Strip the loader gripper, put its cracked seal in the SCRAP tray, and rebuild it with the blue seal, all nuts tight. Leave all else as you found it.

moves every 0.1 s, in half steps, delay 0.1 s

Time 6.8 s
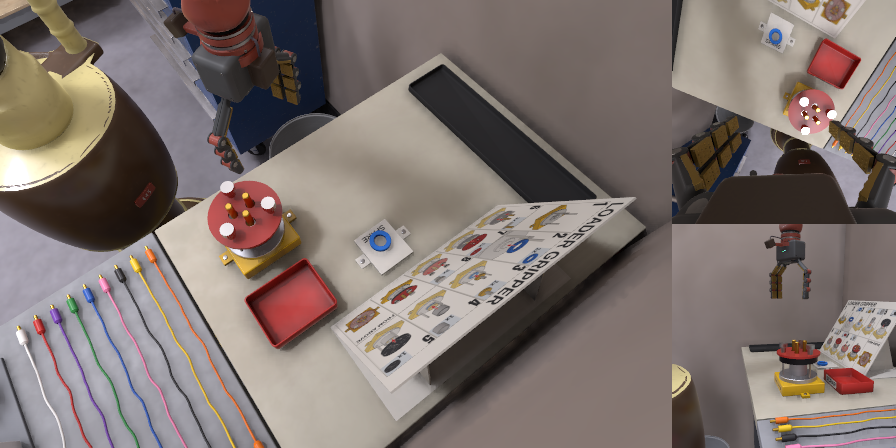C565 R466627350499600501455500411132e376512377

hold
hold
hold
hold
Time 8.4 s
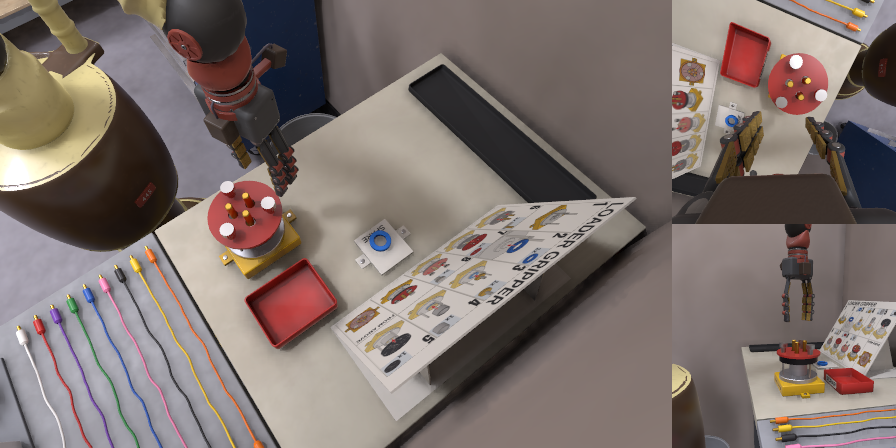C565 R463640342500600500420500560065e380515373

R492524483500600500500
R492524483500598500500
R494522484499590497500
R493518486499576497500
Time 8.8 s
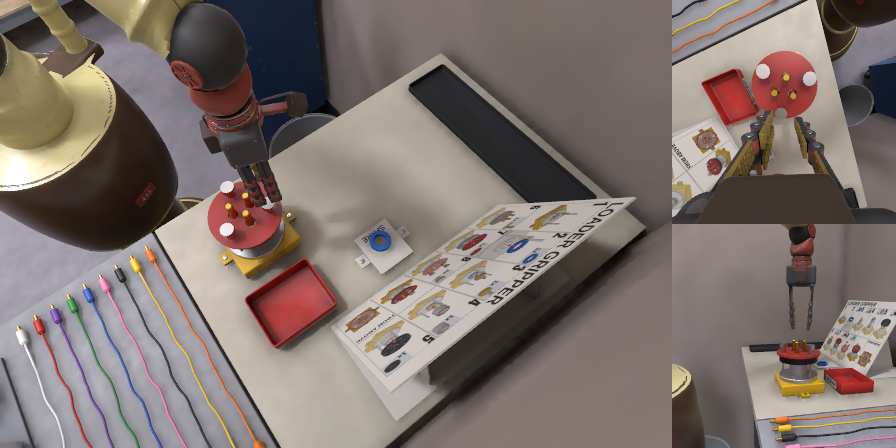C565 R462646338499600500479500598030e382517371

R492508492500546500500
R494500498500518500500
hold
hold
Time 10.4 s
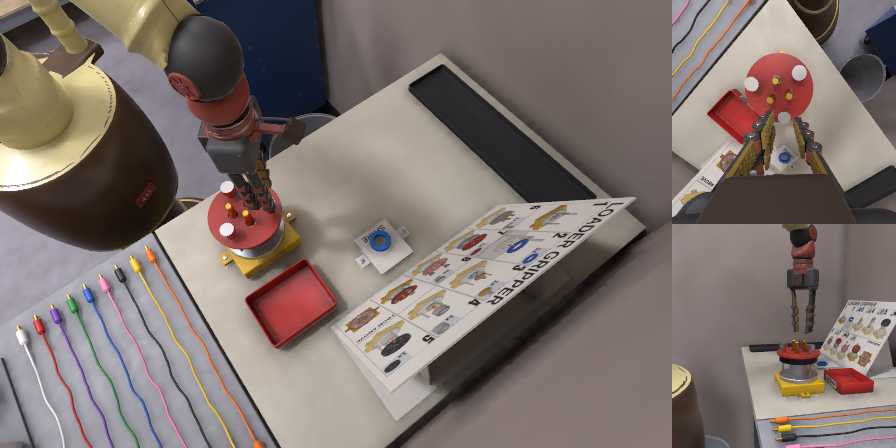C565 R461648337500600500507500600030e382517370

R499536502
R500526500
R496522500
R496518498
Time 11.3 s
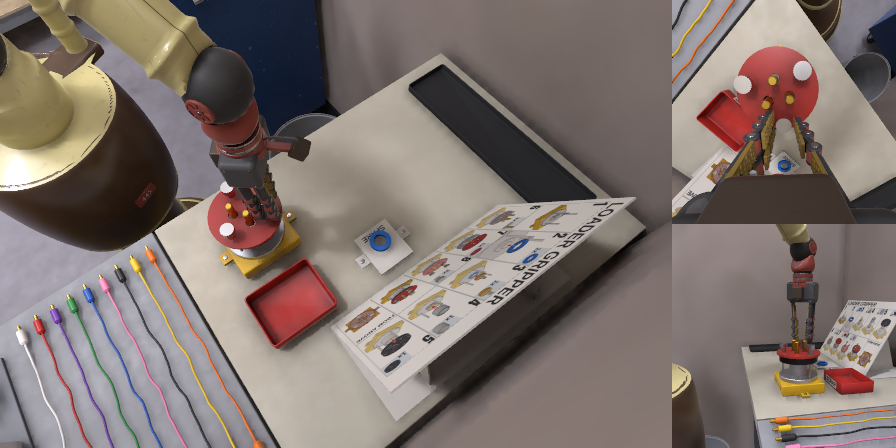C565 R461658337500600500507500600030e387521368

hold
hold
R496498498
hold
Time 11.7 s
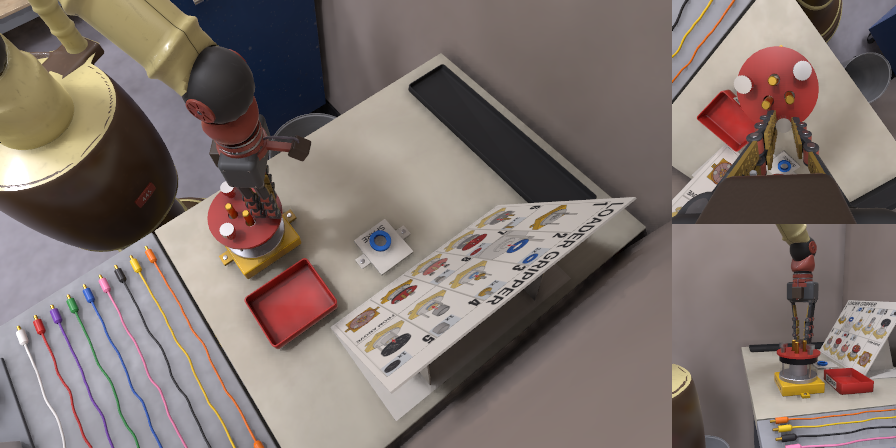C565 R462658337500600500507500600024e387521368

hold
hold
hold
hold
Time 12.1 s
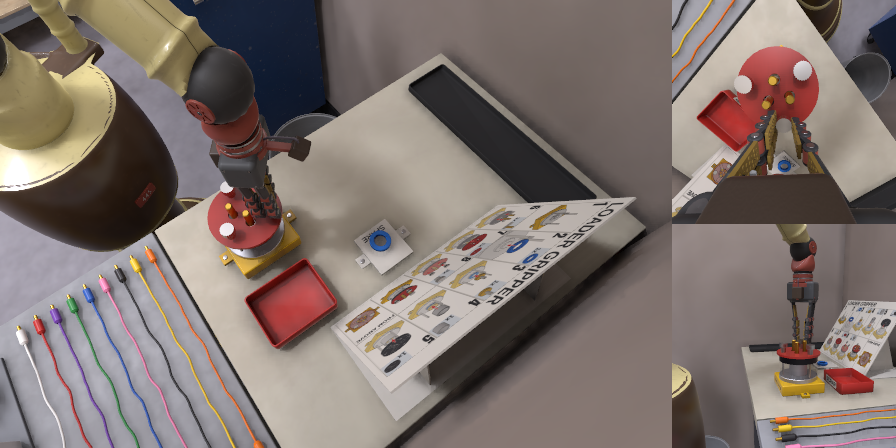C565 R462658337500600500507500600022e387521368

R496496500500452500500
R496496498500404500500
R496496498500380500500
R496496498500380500500
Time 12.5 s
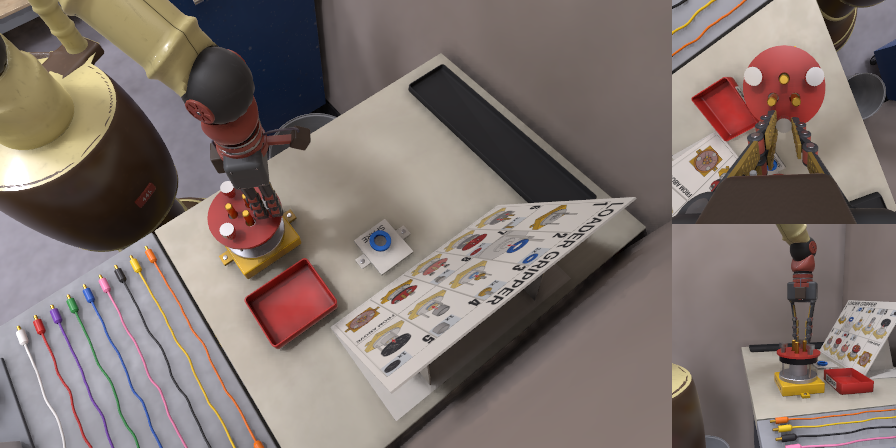C565 R461658337500600500474500597022e387521368

R496496498500380500500
R498496499497378501500
R498496499497378501500
R499496497500380500500
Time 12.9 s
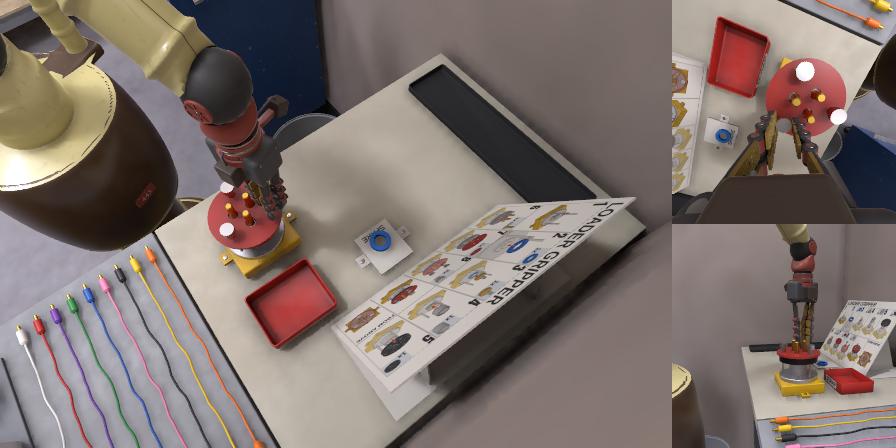C565 R461658337500600500410500543022e387521368

R499496497500380500500
R499496497500378500500
R499496497498378499500
R499496497498380499500
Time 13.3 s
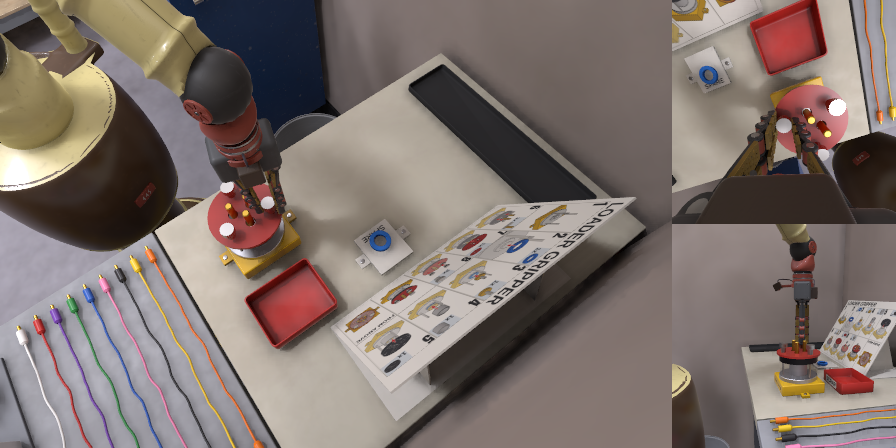C565 R461658337500600500409500458022e387521368

R501496498498380499500
R501496498497380501500
R501496498497380501500
R500496500498378499500
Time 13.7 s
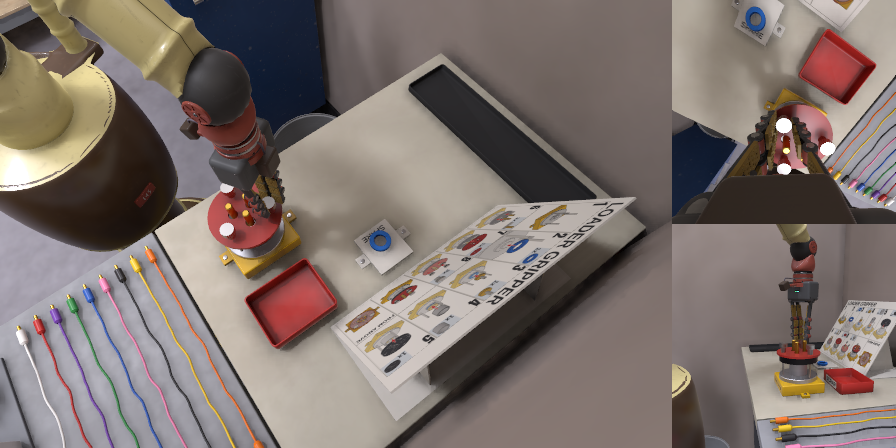C565 R461658337500600501473501404022e387521368

R500496500498378499500
R500496500498380499500
R500496500498380499500
R500496500498378499500
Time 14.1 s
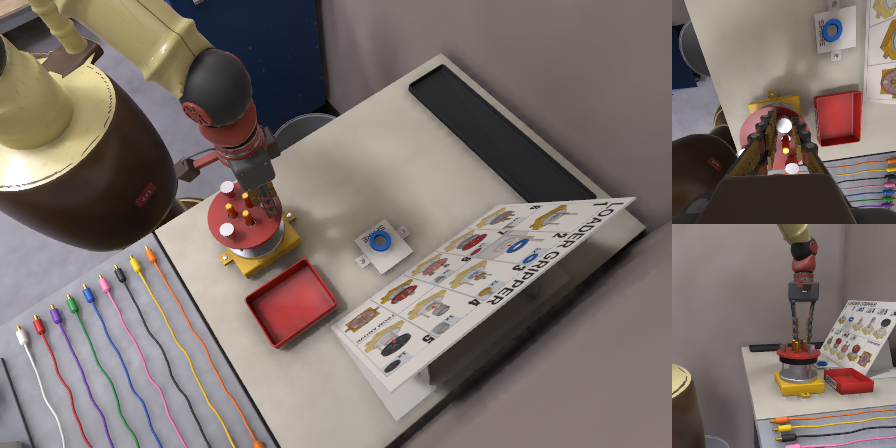C565 R461658337500600501556501417022e387521368

R499496502498378499500
R499496502498380499500
R499496502498380499500
R499496502498380499500
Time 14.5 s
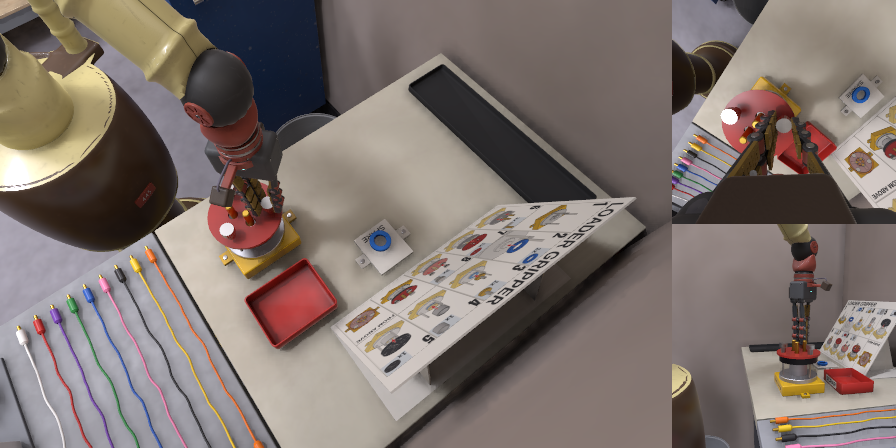C565 R461658337499600501600501490022e387521368

R497496501498378499500
R497496501498386499500
R497496501498428499500
R497496501500472500500
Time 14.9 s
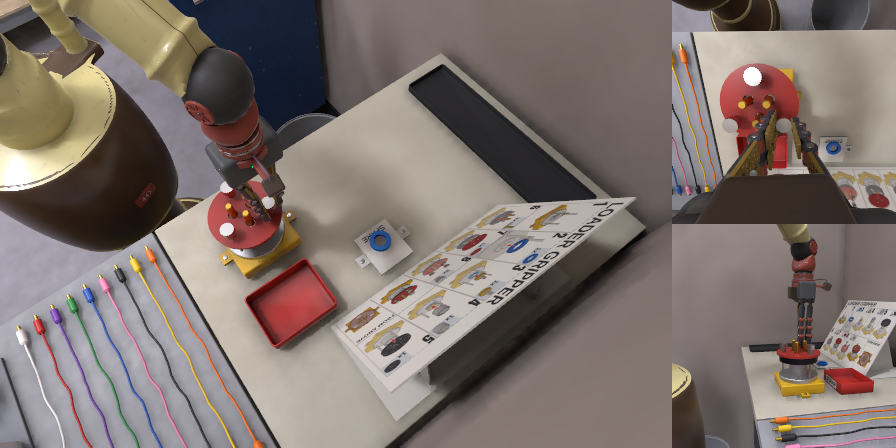C565 R461658337499600500573500569022e387521368

hold
hold
R497496501500500500510
R497496501500500500507
hold
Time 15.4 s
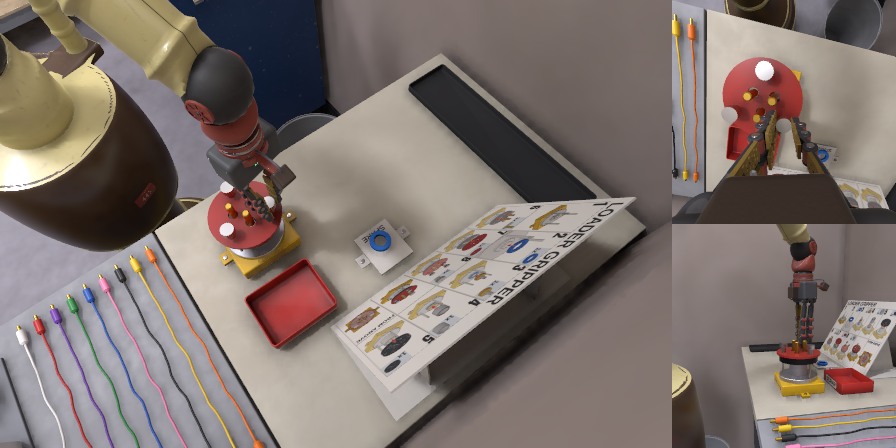C565 R461658337500600500563500577022e387521368

hold
hold
hold
R497498497500508500500
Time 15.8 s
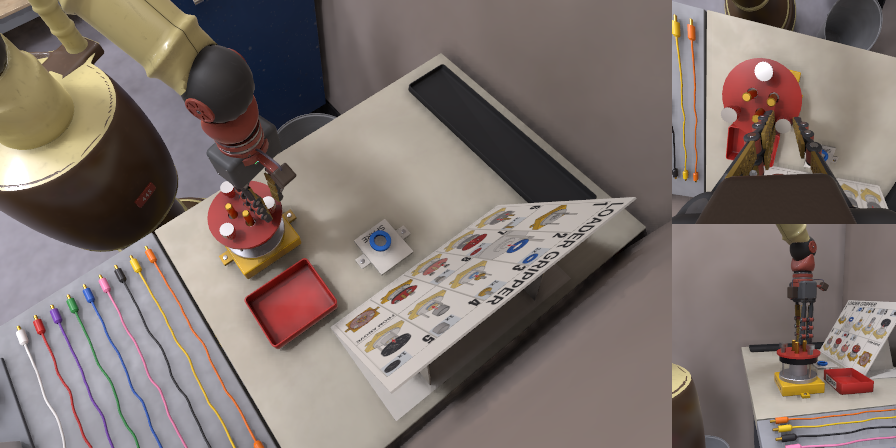C565 R462657337500600500563500577029e387521369

R497498497501548498500
R496498498501590498500
R496496498501610498500
R496496498500614500500
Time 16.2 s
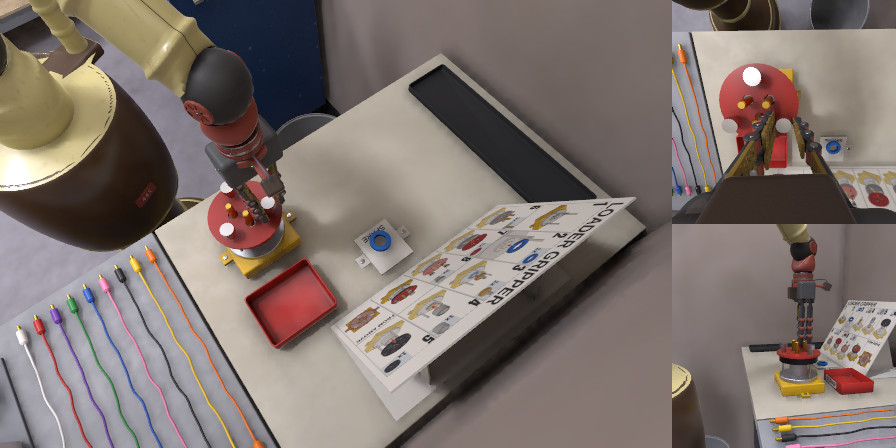C565 R461658337500600500585500553029e387521368

R498496499500616500500
R498498499501616498500
R498498499501616498500
R496496500503616499500
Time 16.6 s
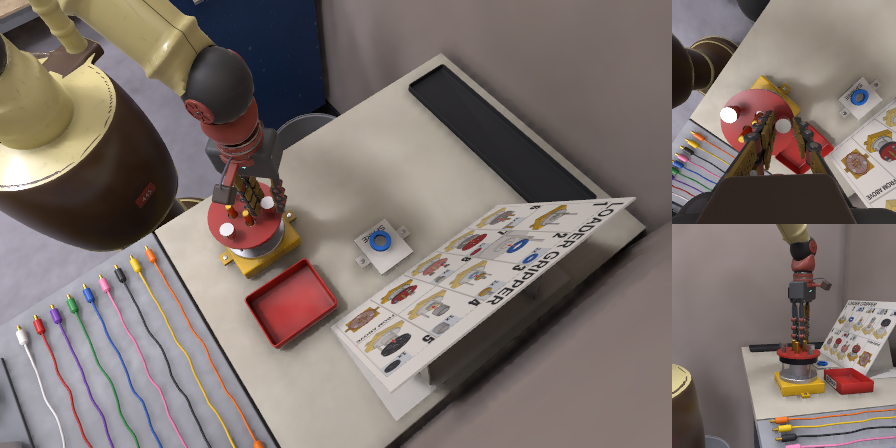C565 R462658337500600500596500473029e387521368

R496496500503616499500
R496496498500616500500
R498498499500616500500
R498498499500616500500
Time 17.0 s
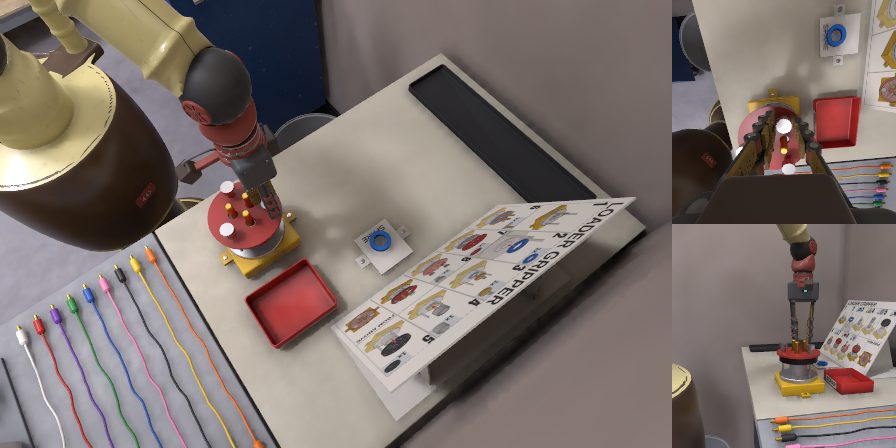C565 R461657337500600500544500410029e387521368

R496498498501616498500
R496496498501616498500
R496496498501616498500
R498496499503616499500
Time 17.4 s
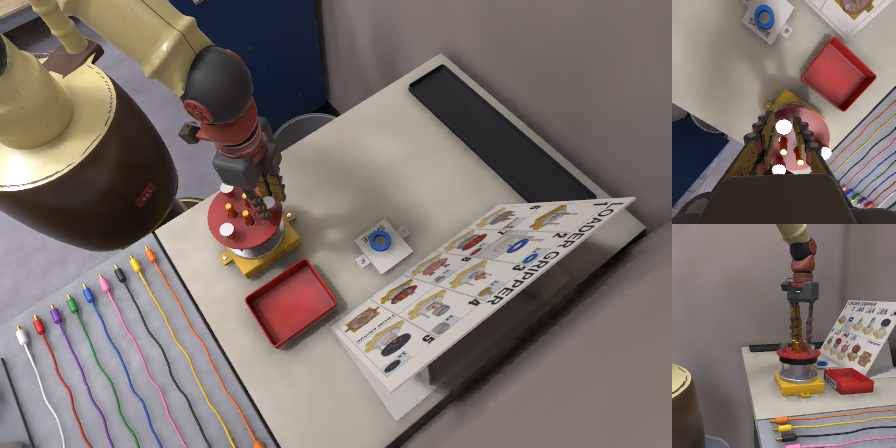C565 R461658337500600500463500407029e387521368

R498496499503616499500
R498496499500616500500
R496496500500614500500
R496498500501614498500
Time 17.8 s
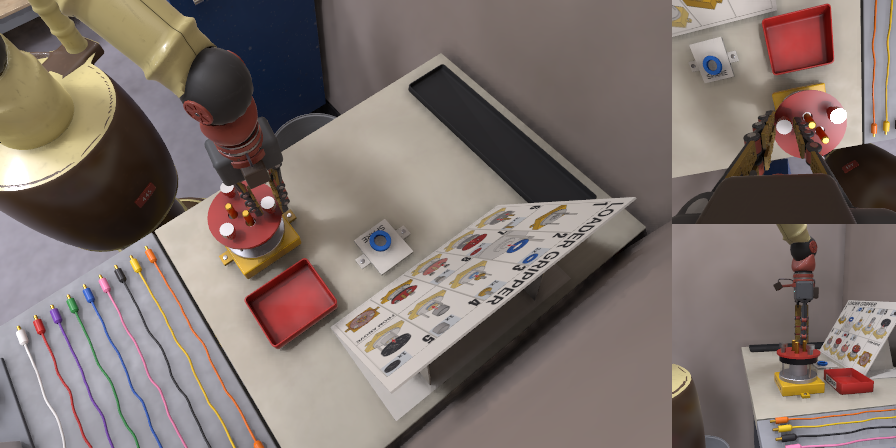C565 R462657337500600500406500465029e387521368

R496498498501616498500
R498496499501610498471
R498496499501570498500
R498496499500526500500
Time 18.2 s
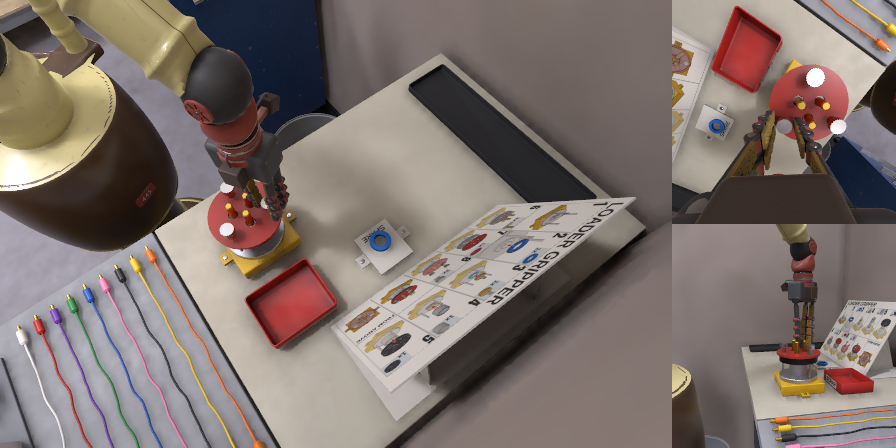C565 R461658337500600500410500545029e387521368

hold
R498496499500500500500
hold
hold
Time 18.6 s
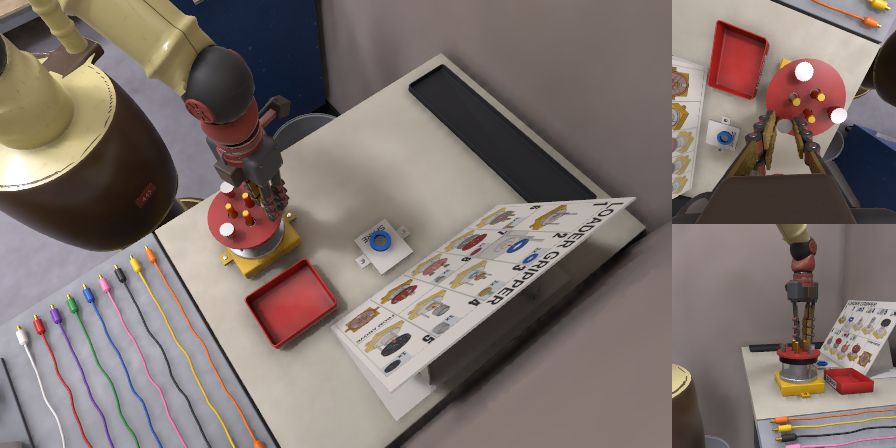C565 R461657337499600500416499555024e387521368

hold
hold
hold
R499496497501492498500
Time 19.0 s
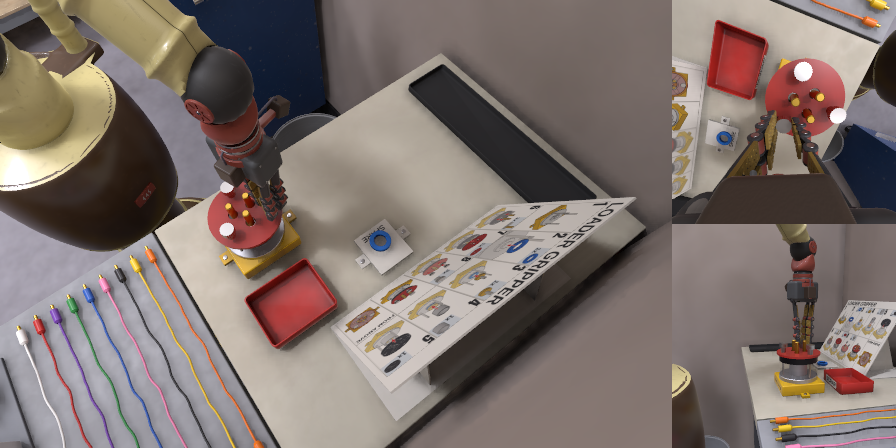C565 R461658337499600500416499555022e387521368

R499496497501454498500
R499496497498410499500
R499496497498388499500
R499496497498384499500
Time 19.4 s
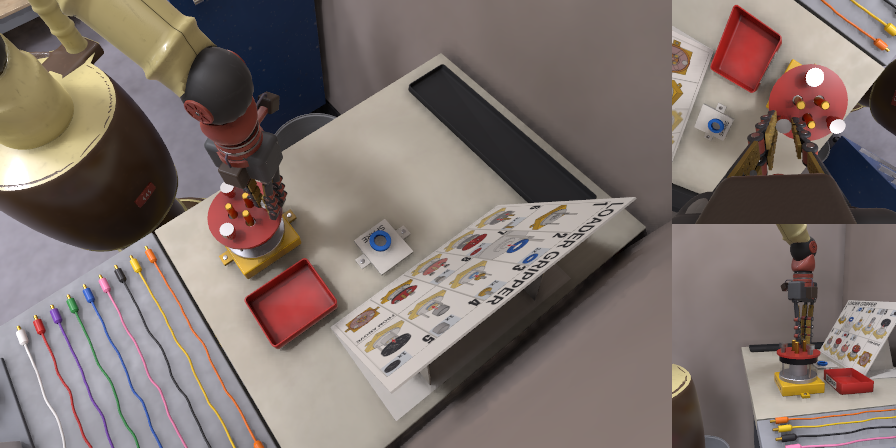C565 R461658337499600500404499526022e387521368

R499496497500382500500
R499496497500382500500
R499496497498382499500
R498496499498382499500
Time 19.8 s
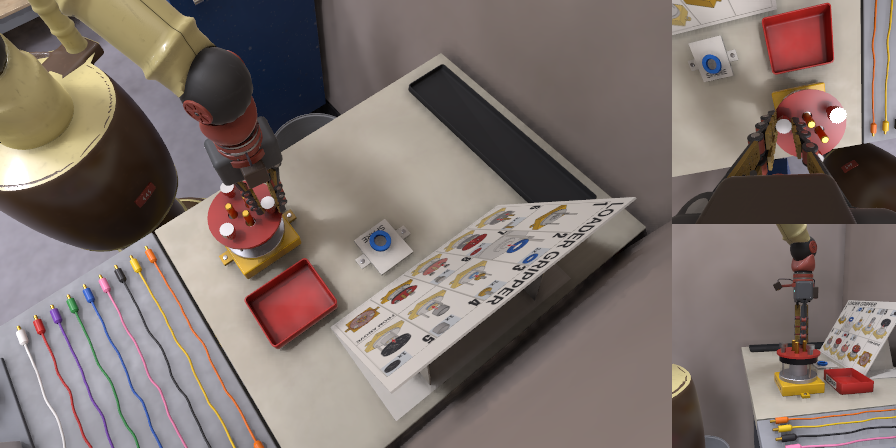C565 R461657337500600500416500446022e387521368

R498496499498382499500
R498496499498384499500
R498496499498384499500
R498496499497384501500
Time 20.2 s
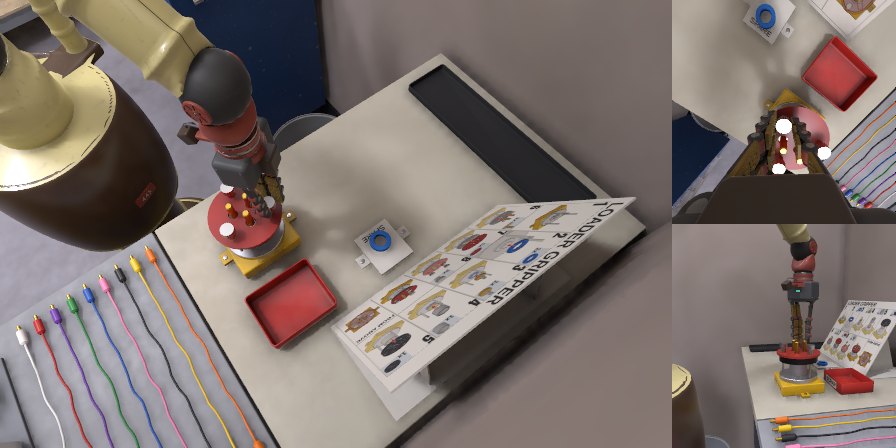C565 R461657337500600501484501401022e386521368

R498496499497384501500
R498496499498384499500
R498496499498384499500
R498496499498384499500
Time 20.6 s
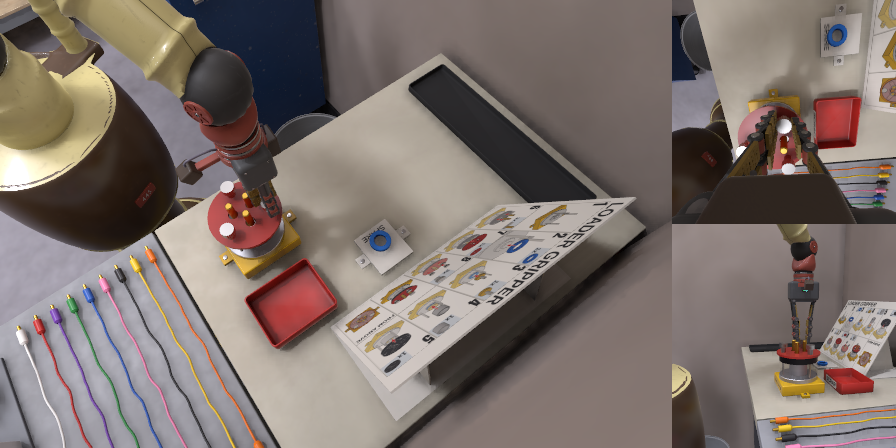C565 R461657337500600501562501422022e387521368

R498496499498384499500
R498496499498384499500
R498496499498384499500
R498496499498384499500
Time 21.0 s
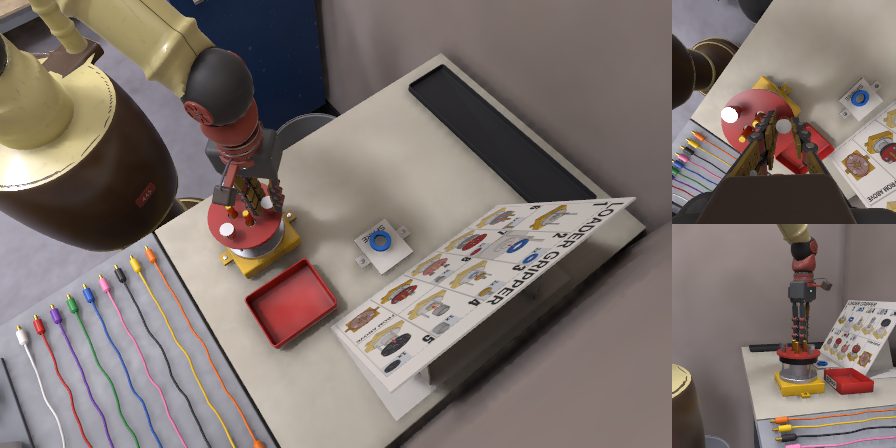C565 R461657337499600501600501494022e387521368

R496496498498384499500
R496496498498392499500
R496496498498430499500
hold
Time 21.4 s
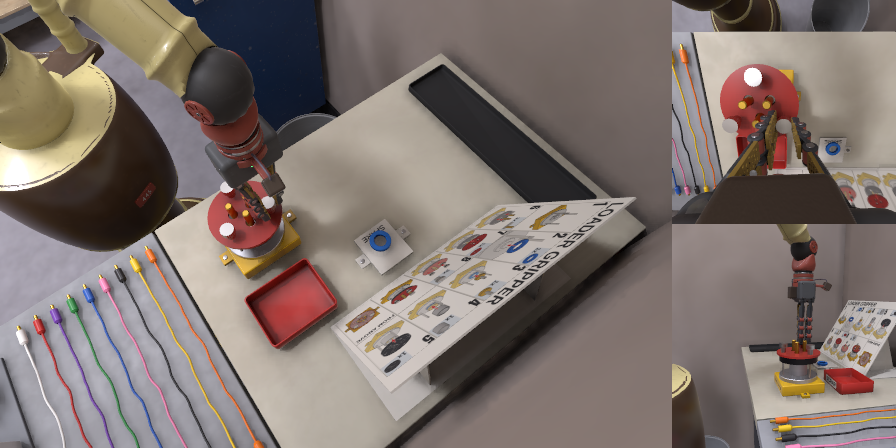C565 R461657337499600501573500569022e387521368

hold
hold
R499496497498500499510
R499496497498500499507
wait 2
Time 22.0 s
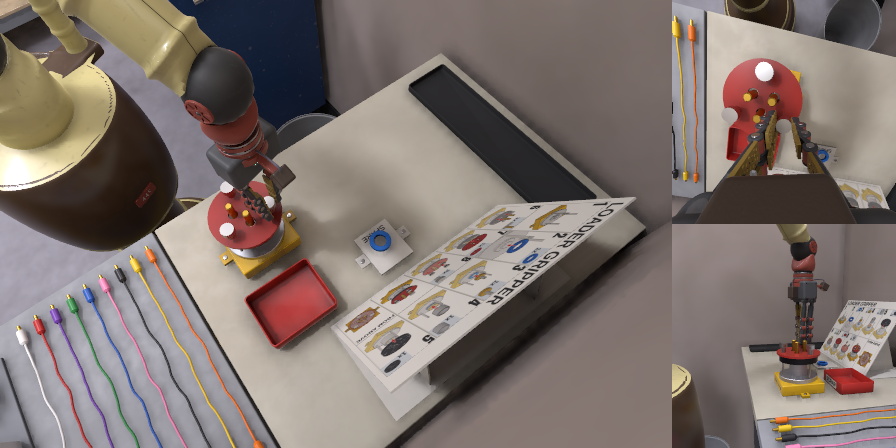C565 R461657337499600500564500577022e387521368

hold
hold
R496498500500524500500
R496498500501568498500
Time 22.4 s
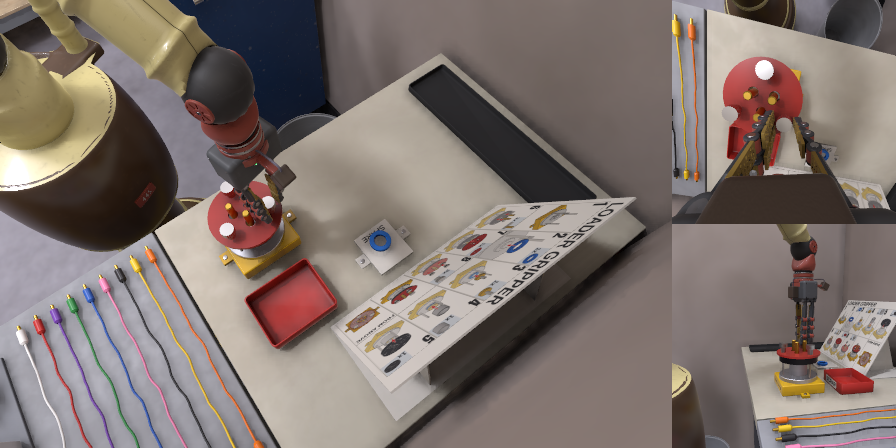C565 R462657337500600500565500576029e387521368

R496498500501602498500
R496496500501616498500
R498496499500616500500
R498496499500616500500
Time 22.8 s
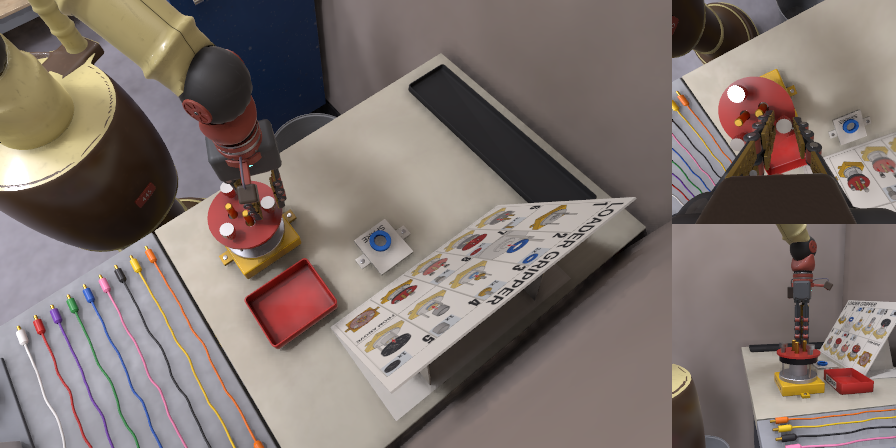C565 R461657337500600500599500514029e386521369

R498498499501616498500
R496498498501616498500
R496496498503616499500
R496496498503616499500
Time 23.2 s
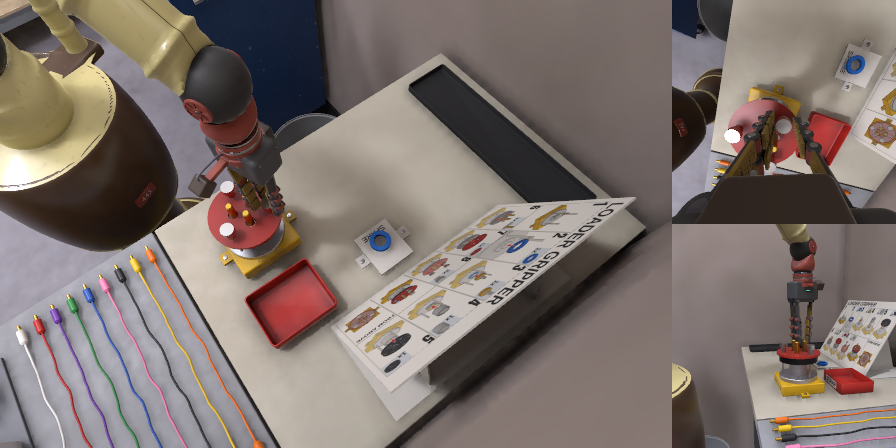C565 R461657337500600500577500436029e386521369

R498496499500616500500
R497498501500616500500
R497496501501616498500
R496498498501616498500
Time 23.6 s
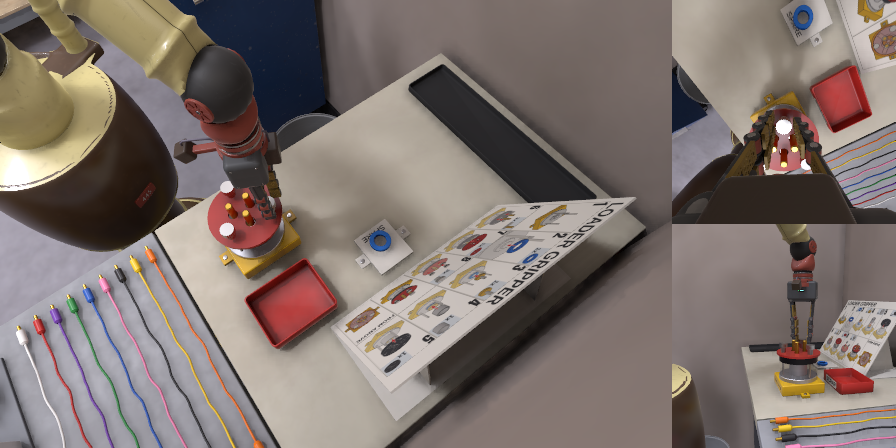C565 R462657337500600500504500400029e387521369

R496496498501616498500
R496498498503616499500
R498496499503614499500
R498496499500616500500
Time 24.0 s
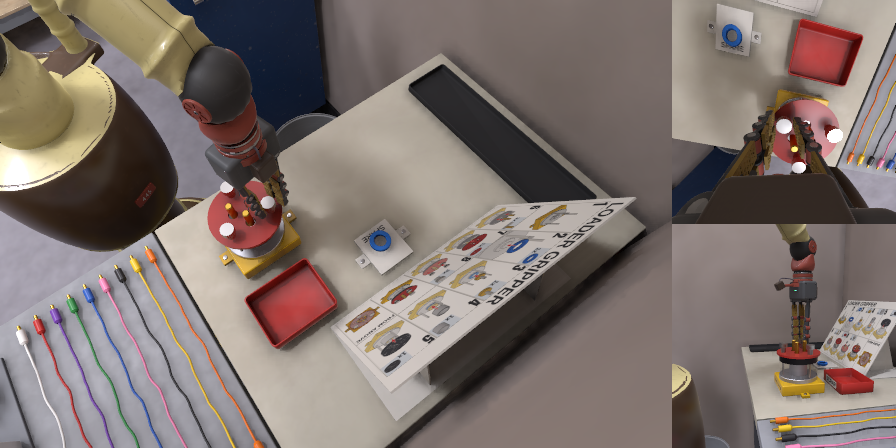C565 R461657337500600500429500430029e386521369

R498496499500616500500
R496498500501616498500
R496498498501616498500
R496496498501616498500
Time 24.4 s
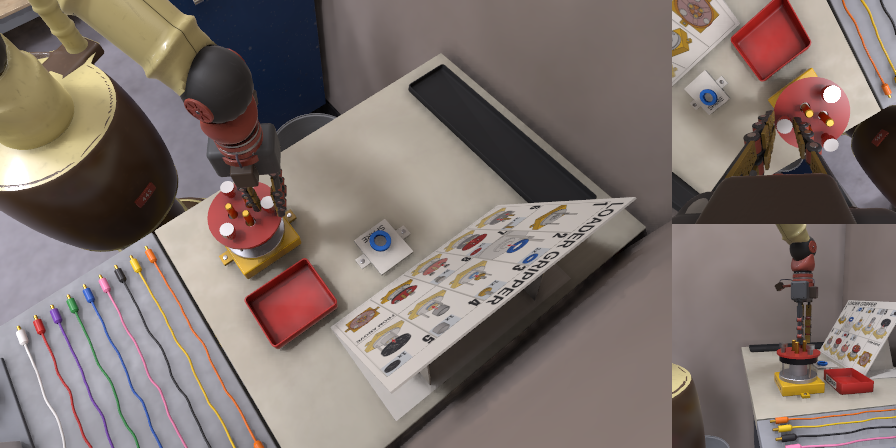C565 R461657337500600500400500506029e386521369

R498496499501590498471
R496496500500546500500
Re516500494
hold
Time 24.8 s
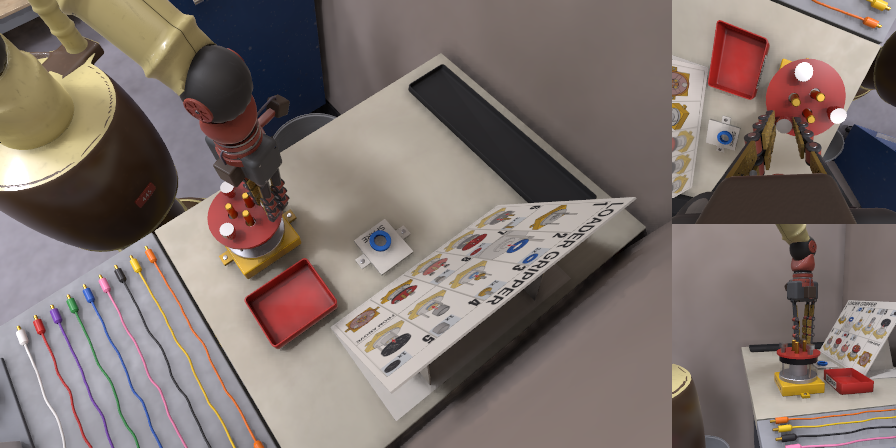C565 R461657337500600499416500555026e386521369

hold
hold
hold
hold
